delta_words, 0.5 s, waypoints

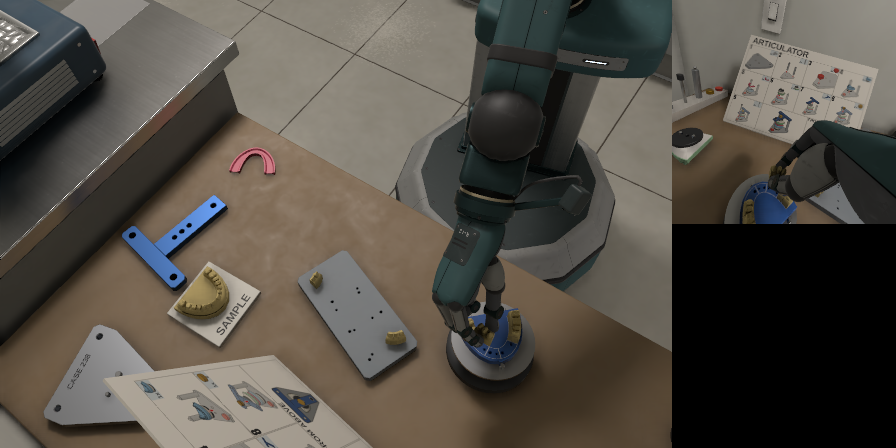R 108 690 268, 28 89 -35, -77 -2 -64, 1, tips 15 35 124, 16 60 126, 6 44 66. Camera 797, -8 85 52, 100 9 0

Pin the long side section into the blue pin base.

R down 7 away 1 tipnear 1 close 1t501504499i501495498m500500500
